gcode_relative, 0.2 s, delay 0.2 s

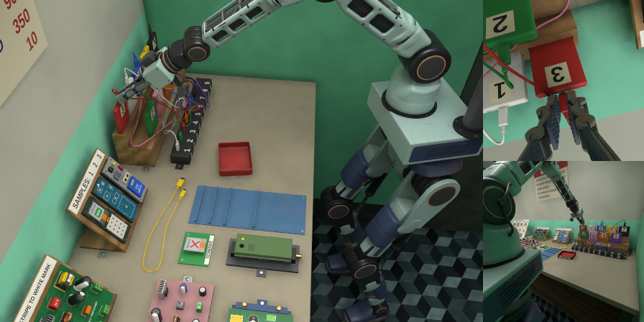R 808 -162 234, 75 -22 -63, 29 96 1, 11. Base. Camera 676 949 1044, -13 -69 -71, -98 18 0

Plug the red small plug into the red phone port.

G91 G1 X-0.1 Y0.2 Z-3.6 A0.0 B0.0 C0.0 S0.0
